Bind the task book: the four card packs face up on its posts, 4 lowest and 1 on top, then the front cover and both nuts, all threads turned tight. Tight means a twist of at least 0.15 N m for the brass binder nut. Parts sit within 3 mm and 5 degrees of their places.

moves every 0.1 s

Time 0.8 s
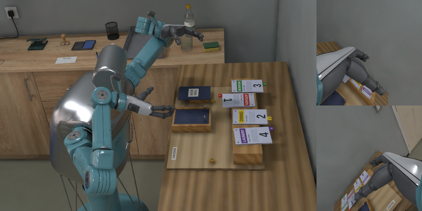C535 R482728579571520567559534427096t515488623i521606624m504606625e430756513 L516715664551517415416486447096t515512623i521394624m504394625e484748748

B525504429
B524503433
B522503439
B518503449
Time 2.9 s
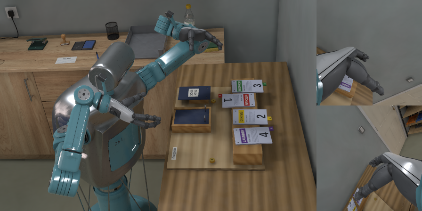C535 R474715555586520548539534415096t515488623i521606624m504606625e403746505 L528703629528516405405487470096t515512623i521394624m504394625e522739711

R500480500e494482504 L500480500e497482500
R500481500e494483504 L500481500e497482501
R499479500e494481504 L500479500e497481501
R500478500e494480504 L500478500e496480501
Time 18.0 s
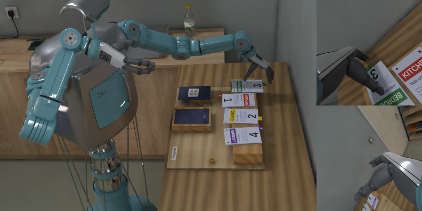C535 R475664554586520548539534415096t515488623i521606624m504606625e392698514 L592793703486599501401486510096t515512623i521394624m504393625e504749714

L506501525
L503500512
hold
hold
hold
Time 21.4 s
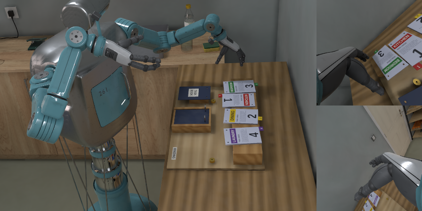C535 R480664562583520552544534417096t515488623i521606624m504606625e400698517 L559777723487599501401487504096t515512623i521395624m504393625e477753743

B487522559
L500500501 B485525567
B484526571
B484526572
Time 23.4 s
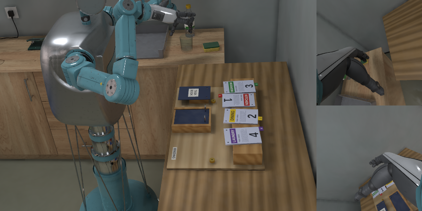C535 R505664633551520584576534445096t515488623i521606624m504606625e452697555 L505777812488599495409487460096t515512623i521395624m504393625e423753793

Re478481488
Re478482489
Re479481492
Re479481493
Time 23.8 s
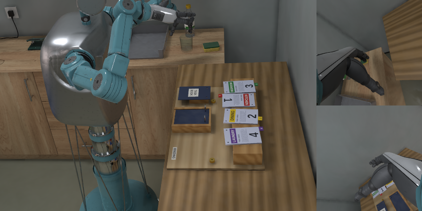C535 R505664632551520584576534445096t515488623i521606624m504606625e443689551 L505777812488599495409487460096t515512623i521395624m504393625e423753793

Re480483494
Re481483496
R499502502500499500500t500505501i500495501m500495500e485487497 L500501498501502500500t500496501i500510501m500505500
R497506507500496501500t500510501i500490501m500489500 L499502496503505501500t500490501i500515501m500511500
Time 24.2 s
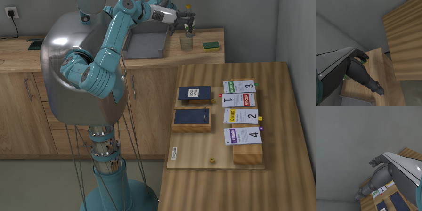C535 R505664633551520584577534446096t515489623i521605625m504606625e436682549 L505777811488599495409487461096t515511623i521397624m504394625e423753793

R494512515501491503500t500511501i500488501m500488500 L498504490506511503500t500489501i500515501m500512500
R489520525502484505500t500512500i500488500m500488500 L497506484510518504500t500487500i500513500m500512500
R483526534505478505500t500512500i500489500m500488500 L497508478514525505500t500488500i500513500m500512500
R476529540508474506500t500512500i500489500m500488500 L497508475517529506500t500488500i500512500m500512500
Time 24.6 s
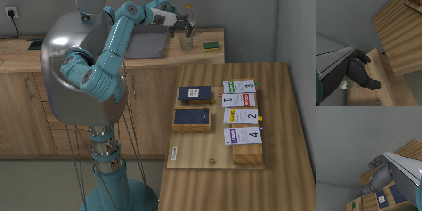C535 R500672643531519593584540464072t515503624i521589625m504590625e437686548 L503780806483598513403486482069t515497624i521416625m504409625e420752794

R471526542512472507500t500513500i500489500m500488500 L498508474517531506500t500487500i500512500m500512500
R469521541517470507500t500512500i500489500m500488500e510525499 L500508474517532506500t500488500i500512500m500512500
R470513536522472507500t500511500i500488500m500488500e511528500 L503507474518532505500t500489500i500512500m500512500
R475505528527476507500t500510500i500488500m500488500e511533501 L504505474518532505500t500490500i500510500m500512500
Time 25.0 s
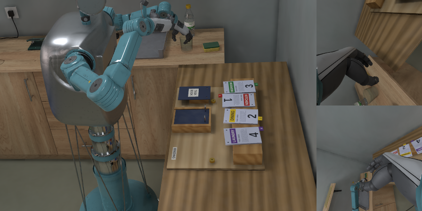C535 R486680660490498600585552509043t515518624i521576626m504576625e442696548 L504783796488589545405476522041t515483624i521430625m504424625e419748797

R483497519531481507500t500509500i500487500m500488500 L506504473518532504500t500491500i500505500m500512500
R494492509534487508500t500510500i500494500m500495500 L508504473518532504500t500490500i500503500m500505500
R508490498535494510500t500503500i500495500m500495500 L510502472518532503500t500497500m500505500
R522493488535501512500t500504500 L511502471518531502500t500496500m500503500
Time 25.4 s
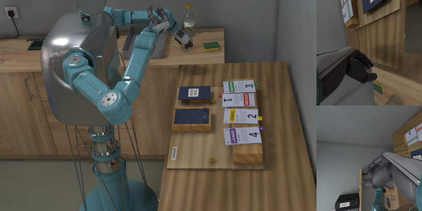C535 R481676664474458587575548546024t515527625i521565626m504566625e447713550 L507783787506575566422463551024t515473625i521436625m504434625e424741800

R535498481533507514500i500497499m500498499 L513501470519531502500t500498499i500502499m500502499
R543506476530511515500t501510498i500493498m500496499 L514500469519531502500t501489497i500507498m500504498
R547515474525514516500t500501500i500499500m500499500e499520505 L515499467519531501500t500499500i500500501m500501500
R547522473520515517500t500506498i500497499m500498499e499512504 L515498464520531500500t500494499i500503500m500502500
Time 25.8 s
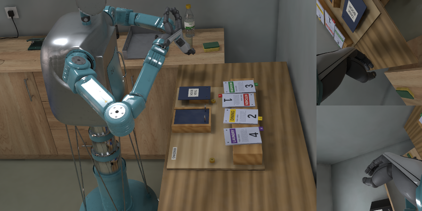C535 R500676653499418557572539557013t516533624i521559624m504562625e447726553 L515783773541553574455441567012t516466623i521440624m504438624e432742799

R545527474516516517500t499497501i500504501m500501501 L516496462521531500500t501489497i499506498m500504499
R543533475512516517500 L516495460521531500500t499502501i500498500m500499501
R541536476509515517500i500503501 L517494459521531499500m500498501
R537539477508515517500 L516494457521531498500
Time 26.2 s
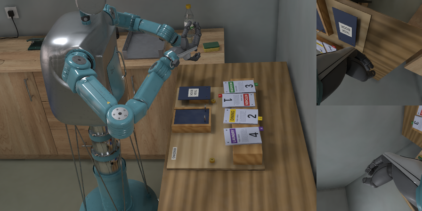C535 R519689642531413538574547549017t515531624i521563625m504563626e448729554 L523780756572532562484421560012t515466624i521439625m504438625e440747792

R534542479506515518500 L516494454521530497500t500504501
R531546480504514518500 L515495452521530496500
R528548481502513518500 L514496451522530496500
R525550482501513519500 L513496449522529496500
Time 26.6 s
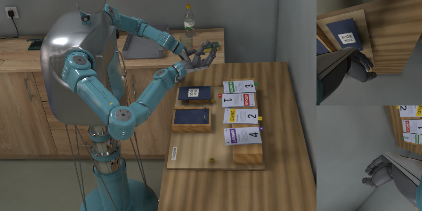C535 R534708633558422523569562537018t515530625i521563625m504563626e449732556 L531777735594513532501406535018t515469624i521437625m504437625e449752785

R522551482500512519500 L511497449522528495500
R518553483499511520500e505500504 L509501452520526494500
R515555485499511520500e506500504 L506503460517522495500
R512555486498510520500 L504503472512515497500
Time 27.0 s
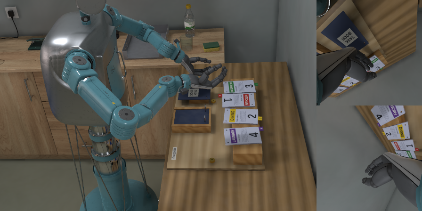C535 R543731626580442512554580526018t515530625i521563625m504563626e450733558 L535776714600501498502400506018t515469624i521437625m504437625e457754776

R509556487497509520500 L502502484506509498500
R505556487496508521500 L501501493502504499500
R501557488495507522500
R498557489495507522500
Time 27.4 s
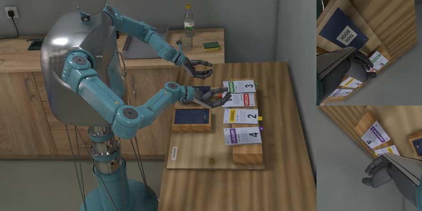C535 R546756620595469505530594516018t515530625i521563625m504563626e452735560 L536777709599500490500400500018t515469624i521437625m504437625e459754775

R494557490494506522500
R491557491494505523500
R488554492494504523500
R486549494495502522500
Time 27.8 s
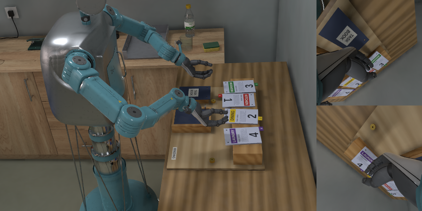C535 R542781616600500499500600506018t515530625i521563625m504563626e455736564 L536777710599500490500400500018t515469624i521437625m504437625e459754775

R487540494496502518500
R490527496497501513500
R494516498498500508500
R498506499
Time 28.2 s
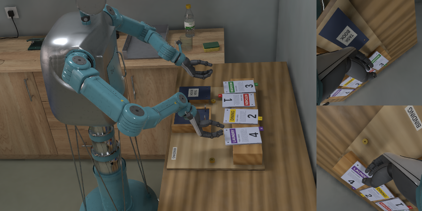C535 R538795614598520497480598501018t515530625i521563625m504563626e456737566 L536777710599500490500400500018t515469624i521437625m504437625e459754775

hold
hold
R500509501
R500517501499501501500
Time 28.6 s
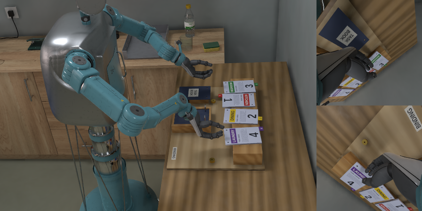C535 R538796614598521497479598501018t515530625i521563625m504563626e456737566 L536777710599500490500400500018t515469624i521437625m504437625e459754775

R500522500
R502521500500500501500
R507515500500500501500
R511507500
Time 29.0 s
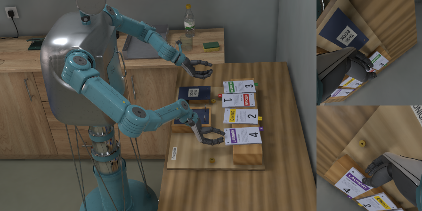C535 R539805614597522496478598500018t515530625i521563625m504563626e457741570 L536777710599500490500400500018t515469624i521437625m504437625e459754775

R513502499
R512500499
R508499499
hold
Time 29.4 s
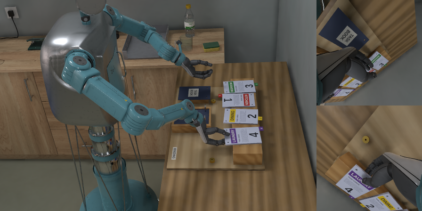C535 R544805614597522496478597500018t515530625i521563625m504563626e459741572 L536777710599500490500400500018t515469624i521437625m504437625e459754775

hold
Rt500504500i500497500m500496500
Rt500506500i500495500m500494500
Rt500506500i500495500
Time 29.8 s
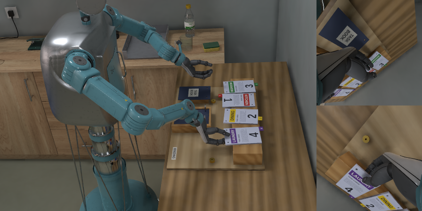C535 R544805614597522496478597500011t515534625i521560626m504559626e459741572 L536777710599500490500400500018t515469624i521437625m504437625e459754775

Rt500506500i500494500m500494500
Rt500500499i500494500m500494500
R500501500i500494500m500494500
Rt500503499m500499499
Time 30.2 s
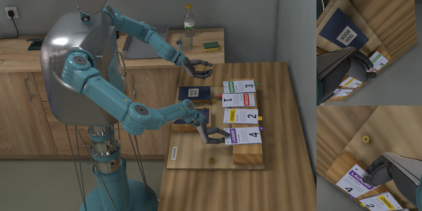C535 R544805614597522496478597500005t515534624i521554626m504553626e459741572 L536777710599500490500400500018t515469624i521437625m504437625e459754775

Rt502519494i499491496m500496497
Rt504534485i498483490m501492494
Rt506543477i498476485m501487492
Rt506540478
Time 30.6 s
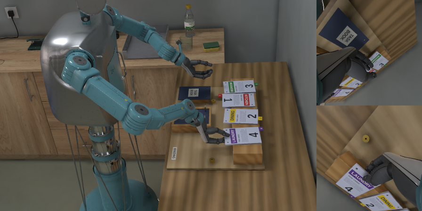C535 R544805614597522496478598500000t516538624i524552625m505553625e459741572 L536777710599500490500400500018t515469624i521437625m504437625e459754775

Ri495477487
R499499499500500499500i497476486e500497499 L498500499500503500500t500502500i500498500m500498500
R498496500500500496500e498498497 L496500497500510500500
R497490500500500493500 L494500496501518500500i500499500
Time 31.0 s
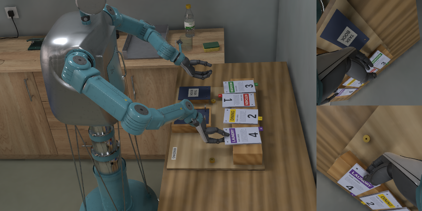C535 R544804614598519496481598500000t515538624i521553625m508553625e459740572 L535777709599500484500400500020t515470624i521436625m504436625e458753777

R495486500499500493500 L492501495501525500500
R493480502499500492500 L491501493501530501500
R491474505500500492500 L491501492501532501500
R490476506500495493500 L491501492501532501500
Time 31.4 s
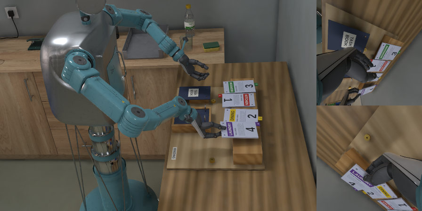C535 R541796615600509496491600500000t515538624i521552624m508553624e456740568 L531777704585502447501400498021t515471624i521435625m504435625e454743788

R491484506500486496500 L492501492501532501500
R494492504500484498500 L494500493500527500500
R497496503500488499500 L497499496500517500500
R497498503500492500500 L498500497500510500500
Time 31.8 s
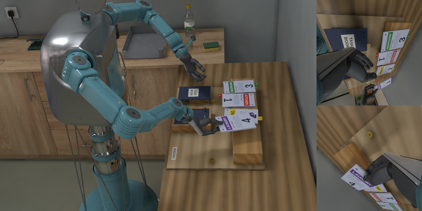C535 R538791617599505514495600499000t515538624i521552624m508553624e453736562 L527778701560502420501400498021t515471624i521435625m504435625e456732792

R498499503500493500500 L498500497501508500500e510483499
R498498503500493499500t506540477i498477487 L498500496500508500500e516474497
R498498503500494499500 L497500494500508500500e521463494
R498498503500494500500 L497501496500508501500e524456488
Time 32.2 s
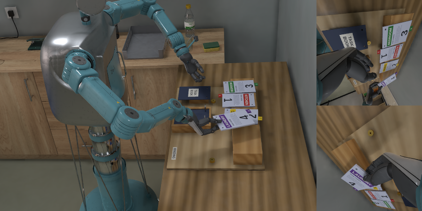C535 R537790619597504524496600498000t515538624i521552624m508553624e452735560 L525778698549502413500400498021t515471624i521435625m504435625e462722791

R498499502500494500500 L497501496500508501500e527452481
R498499502500494500500 L499501500501507500500e526452476
R498499502500494500500e499498498 L502499503502506499500e518464480
R499498503500494500500 L501500502501506500500e510480487
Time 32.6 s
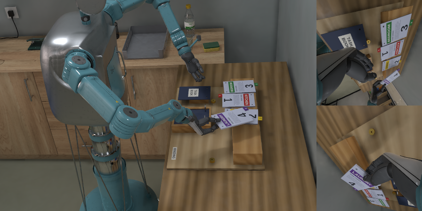C535 R536790621594505533496600498000t515538624i521552624m508553624e451733559 L525777698541502409499400497021t515471624i521435625m504435625e472704783

R498498503500494500500e500499499 L497502499501507501500e506491492
R498498503500494499500 L497501498501507501500
R498499503500494500500e498498498 L498501498501507501500e505494493
R498500503500494500500e502493499 L499501498500507500500
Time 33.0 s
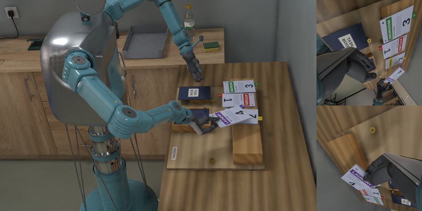C535 R535789622591505541496600497000t515538624i521552624m508553624e450732557 L524778697531504405500400496021t515471624i521435625m504435625e474700780

R499498503500494500500t507540477m497487493 L498501498500507500500e503501496
R498498503500494500500 L499501498500506500500
R498498503500494500500 L498500497501507500500e504499494
R496498506500488500500 L497500494501514500500e507498490
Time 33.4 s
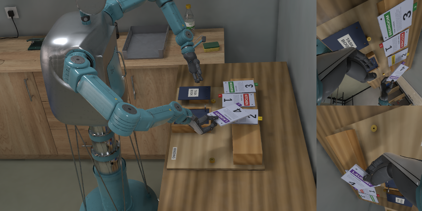C535 R534788624587505549497600497000t516538624i521552624m508552624e451728557 L523778696520504402499400496021t515471624i521435625m504435625e476700778

R494495511500480500500 L495500491501523501500e512502483
R493495513500474500500 L494502490501529501500e515508479
R494492514501473499500t507540477i498478488m497486493 L494501489501529501500e515512478
R493493514500473499500 L495502490501524501500e512514481
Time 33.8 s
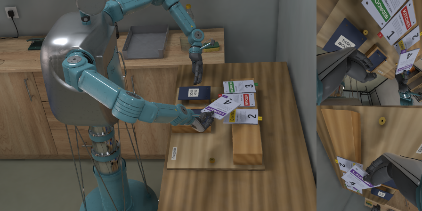C535 R530786631564504577499600496000t515538624i521552624m504552624e456716558 L519779691481505402499400495021t515471624i521435625m504435625e481703770

R493493515500473499500t508540476m498487493 L497500492500517500500e508511486
R494493515500473500500t508541476i498477487m502494498e522475525 L498500496500510500500e504509493
R493494515500473500500i499476487m503496499e517487522 Le501503498
R493493516500473500500e514496519
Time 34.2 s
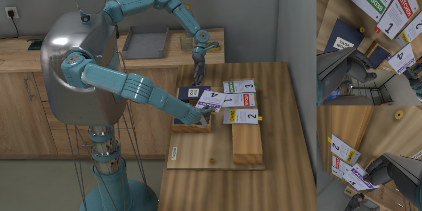C535 R526783637530504595501600496000t516538624i521553625m504552625e465706568 L518779690469506405499400494021t515471624i521435625m504435625e483706766

R493494516500473500500i498477487m502492495e512505517
R493495516500475500500t507540477i498476487m501490494e510509515
R494495514500478500500e509511514
R496496511500483500500e506511511
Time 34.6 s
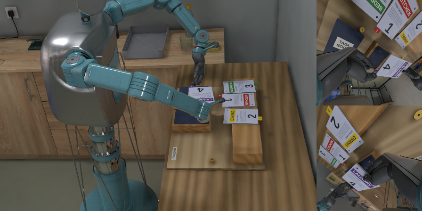C535 R522781644496504600502600496000t516539624i521553625m505553625e469708574 L518779690469506405499400495021t515471624i521435625m504435625e483706766

R497497508500488500500e504509508
R498498504501494500500
R499499502501498500500
hold
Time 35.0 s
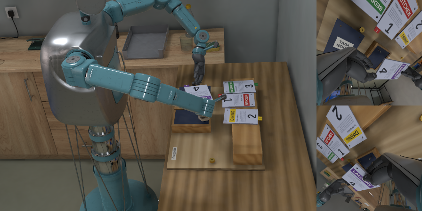C535 R521780645488504599503600496000t516539624i521553625m505553625e470711577 L518779690469506405499400495021t515471624i521435625m504435625e483706766

hold
L497504493497500501500
L494508486495500502500e500519500
L493509483496500502500e499521501
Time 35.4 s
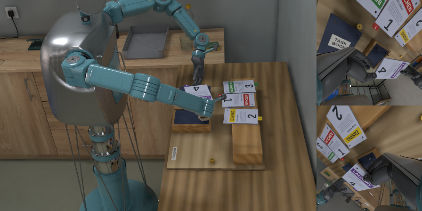C535 R521780645488504599503600497000t516539624i521553625m505553625e470711577 L516781686469501405501400499021t515471624i521435625m504435625e484710766

Rt506540477m500489495 L494505483498499501500e499516501
L493502483e500509499
L494500483e501505497
L495499485e502504496
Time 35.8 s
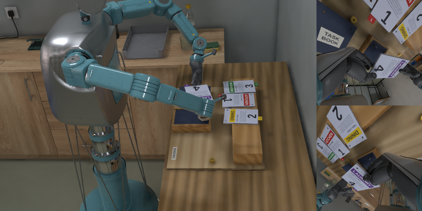C535 R521780645488504599503600497000t516539624i521553625m504553625e470711577 L514781679470500405501400500021t515471624i521435625m504435625e484714766

L495500487
L497500492
hold
hold
Lt500497500i500503500m500503500
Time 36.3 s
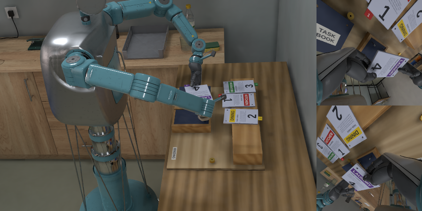C535 R521780645488504599503600497000t516539624i521553625m504553625e470711577 L513781676470500405501400500021t515471624i521436625m504435625e484715765

Lt500494500i500505500m500505500
Li500505500m500505500
Lt500495500i500505500m500505500
Rt505540477m500490495 Lt500495500i500505500m500505500
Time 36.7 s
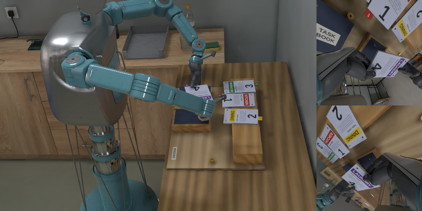C535 R521780645488504599503600497000t516539624i521553625m504553625e470711577 L513781676470500405501400500009t515465624i521441626m504441626e484715765

Lt500496500i500505500m500505500
Lt500495500i500506500m500506500
Lt500500499i500506500m500506500
Lt501492497i500505498m500503498
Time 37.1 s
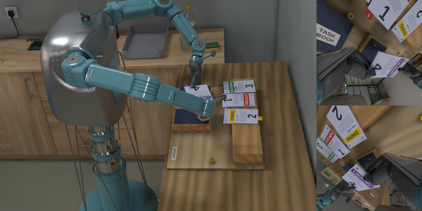C535 R521780645488504599503600497000t515539624i521553625m503553625e470711577 L513781677470500405501400500003t515464625i521445626m504445626e484715765

Lt503476490i499514493m500506496
Lt505461480i498521487m501510493
Lt506459477i497525486m501512493
Lm501513493
